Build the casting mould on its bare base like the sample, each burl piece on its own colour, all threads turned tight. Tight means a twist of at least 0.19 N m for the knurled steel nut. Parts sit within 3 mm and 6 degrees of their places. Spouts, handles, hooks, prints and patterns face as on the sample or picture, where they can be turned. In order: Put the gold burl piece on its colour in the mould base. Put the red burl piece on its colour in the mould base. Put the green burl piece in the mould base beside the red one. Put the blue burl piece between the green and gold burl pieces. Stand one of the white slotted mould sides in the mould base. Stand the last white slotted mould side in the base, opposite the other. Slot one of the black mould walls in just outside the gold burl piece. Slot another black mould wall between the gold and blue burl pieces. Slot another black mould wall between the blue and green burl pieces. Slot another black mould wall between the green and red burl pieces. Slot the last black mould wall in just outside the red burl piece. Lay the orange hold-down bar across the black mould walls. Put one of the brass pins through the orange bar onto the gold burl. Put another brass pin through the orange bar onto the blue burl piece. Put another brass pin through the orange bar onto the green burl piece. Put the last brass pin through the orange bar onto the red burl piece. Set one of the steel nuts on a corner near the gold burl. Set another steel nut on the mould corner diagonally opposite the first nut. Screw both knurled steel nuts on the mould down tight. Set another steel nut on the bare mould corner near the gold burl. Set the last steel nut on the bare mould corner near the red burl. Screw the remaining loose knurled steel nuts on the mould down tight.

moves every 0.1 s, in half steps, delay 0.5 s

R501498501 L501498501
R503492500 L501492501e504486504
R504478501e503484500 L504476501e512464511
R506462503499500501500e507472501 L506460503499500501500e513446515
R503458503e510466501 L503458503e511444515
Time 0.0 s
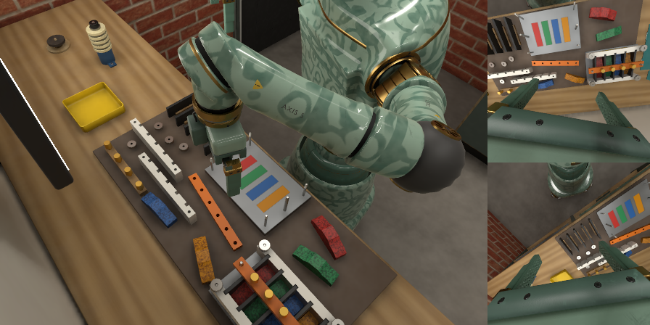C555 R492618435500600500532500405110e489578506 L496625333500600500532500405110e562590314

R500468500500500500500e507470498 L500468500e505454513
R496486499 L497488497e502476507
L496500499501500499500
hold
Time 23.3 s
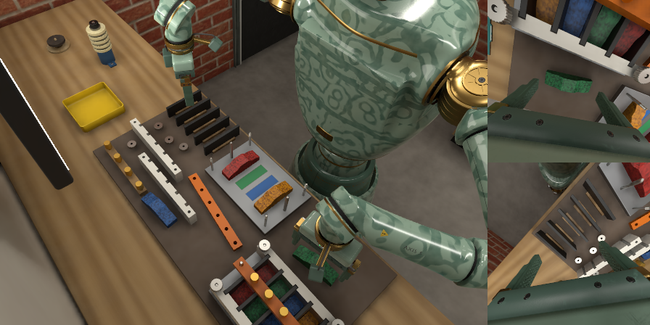C555 R467663422500600499517499402110e465607495 L546685313500600500425500566110e615635293

L500536500
L500542500
L502538501
L502528501499502502500
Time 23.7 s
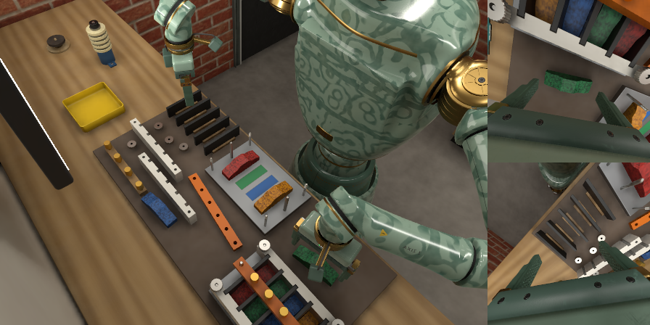C555 R467663422500600499517499402110e465607495 L546685313500600500425500566110e615635293

L500514500
hold
hold
hold
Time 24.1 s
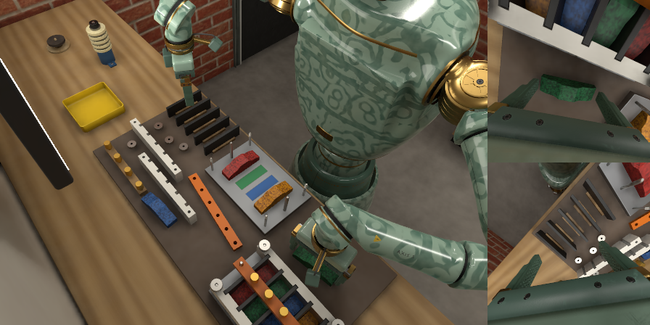C555 R467663422500600499517499402110e465607495 L546693313501600500425500566110e615639294

L502498501500500500490
hold
hold
hold
L500494500500500500494
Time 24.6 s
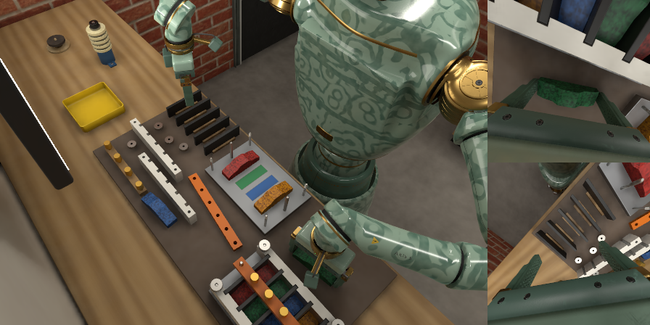C555 R467663422500600499517499402110e465607495 L546696313500600500425500567110e615641295

L500482500
L500464500
L500446500
L496432507500494500500
L490426518500486500500
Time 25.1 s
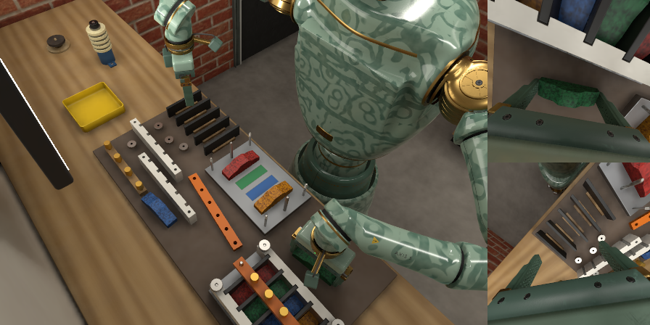C555 R467663422500600499517499402110e465607495 L546696313500600500425500567105e615641295

L478438542501472498500
L460460569501452498500
L446478588500438500500
L444486594500434500500
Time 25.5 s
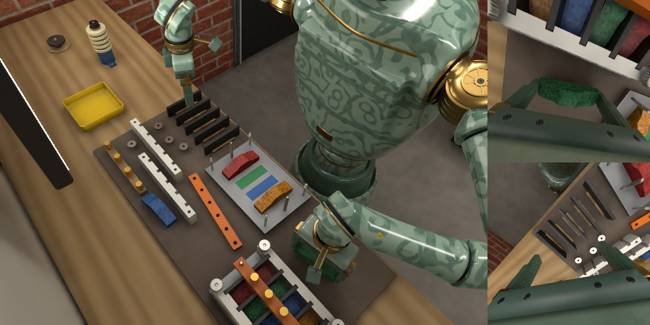C555 R467663422500600499517499402110e465607495 L545687313500600500425500566105e615637294

L445488595500434500500
L445488595500432500500
L443488595502432501500e401472539
L443488595502432501500
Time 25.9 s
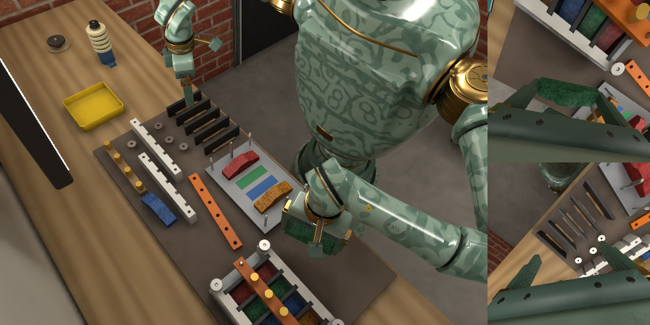C555 R468663422500600499517499402110e465607495 L539676324500600500410500544105e606629292

L445488595502432501500
L445490595502432501500
L451506582502442501500
L464530558502458501500
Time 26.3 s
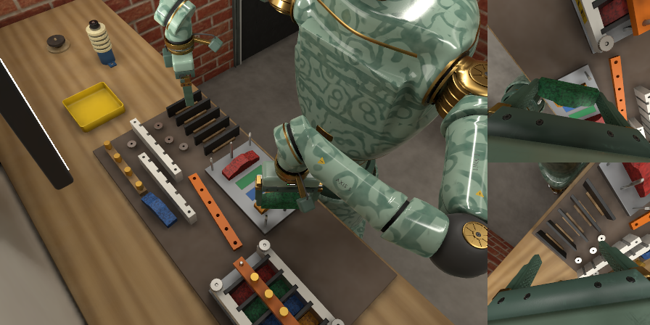C555 R467663422500600499517499402110e465607495 L527674343501600498400500495105e584622297

L479550534502474501500
L493558515
L499552504e499548502
L500540500
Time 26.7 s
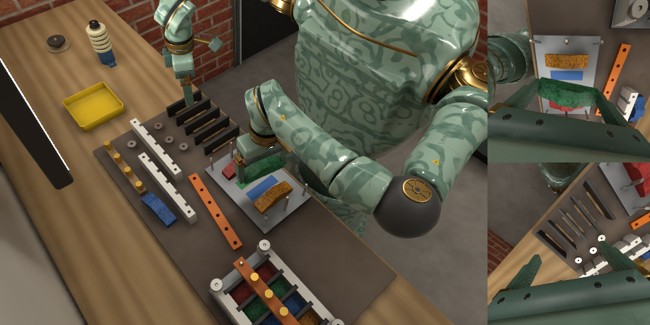C555 R467663422500600499517499402110e465607495 L515672363501600499414500449105e564614309

L501526498
L501514498
hold
L500502500
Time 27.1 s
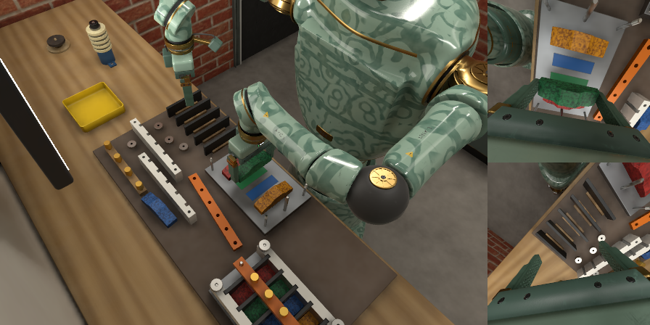C555 R467663422500600499517499402110e465607495 L511683370501600499423500436105e556618316

hold
hold
hold
L502506501
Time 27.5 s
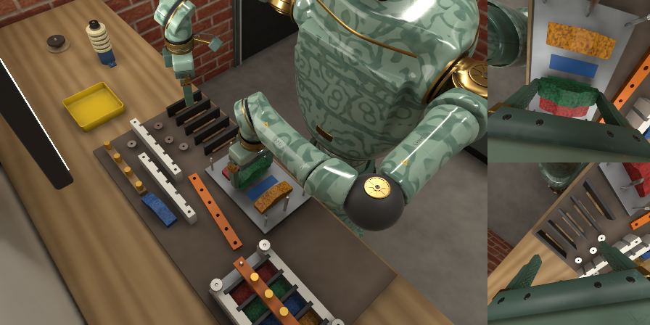C555 R467663422500600499517499402110e465607495 L511688370500600499423500436105e556624316

L503514500
L501516498
L500514500
L502510501
hold
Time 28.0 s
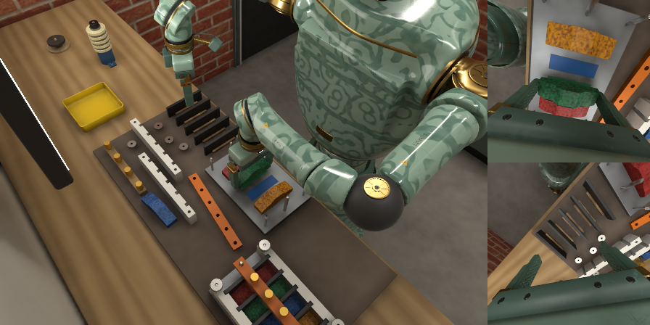C555 R467663422500600499517499402110e465607495 L510689370500600499423500436105e556624316

hold
R498502490502504501460 L500500500500500500510
R495504478502508501460 L500498500
R492510457500516500460 L500490500
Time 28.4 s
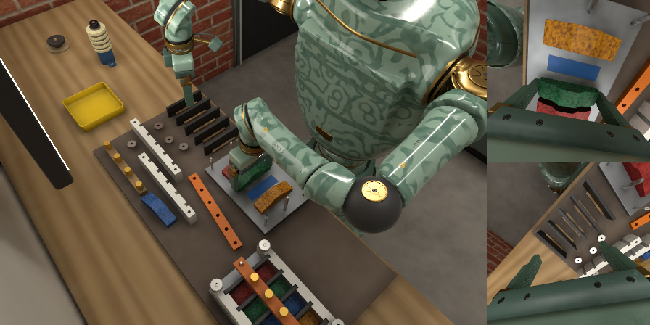C555 R467663422500600499517499402110e465607495 L511692370501600499423500436105e557626316

R489516438500524500474 L501476498
R485520419499530502500 L507456495
R481522405499534502500 L513442488
R480524399499536502500 L530444465
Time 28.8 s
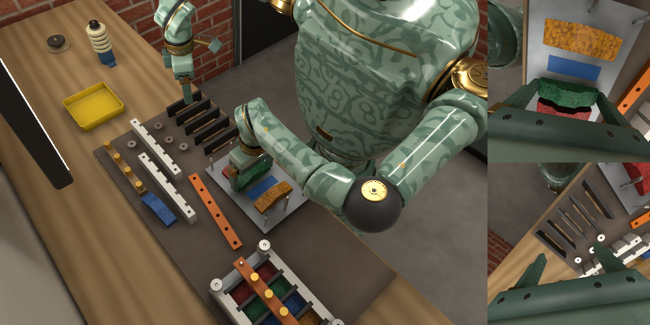C555 R467663420500600500516500401074e464607494 L511692370500600499423500436110e557627316

R480526399499538502500 L549454442
R480526397499538502500 L562466427
R480524397499538502500 L567474421
R479524398499538502500 L570478421e593494446
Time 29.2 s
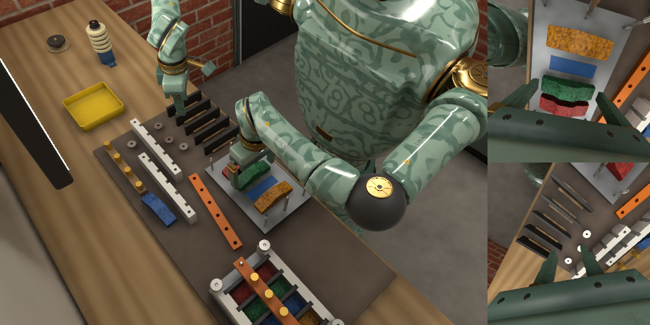C555 R464667406500600500497500400044e460606481 L511686369500600499423499436110e557623315

R479524398499536502500 L569478419
R479524398499536502500 L569480419
R480524399497536503500 L569478419
R483522412497534503500 L571478419
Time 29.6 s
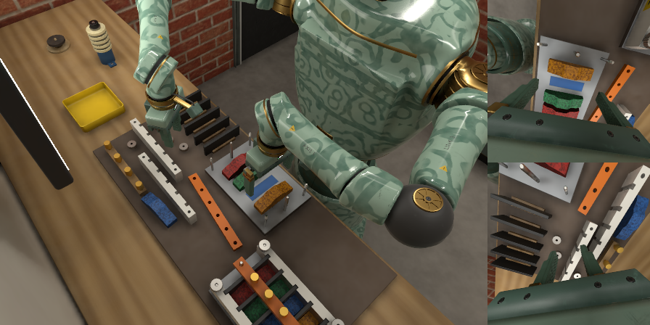C555 R460672384500600500470500405044e457609459 L522677356500600499423499436110e568615305

R486516427497528503500 L571478419
R489510448499518502500 L569478419
R493506468499512502500 L566478422
R496502486 L561482431
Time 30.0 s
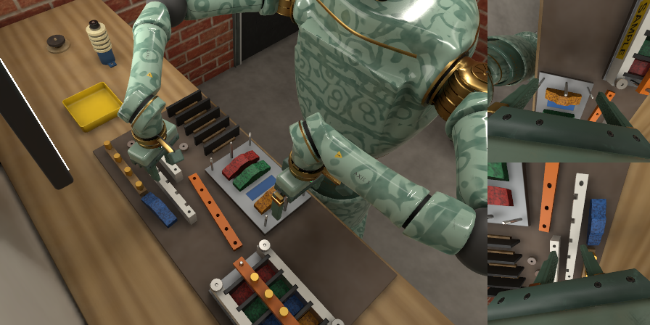C555 R456678362501600501445501416044e461613437 L536672339500600500423500436110e589614295

L551484443
L535488459
L521492476
L510498488
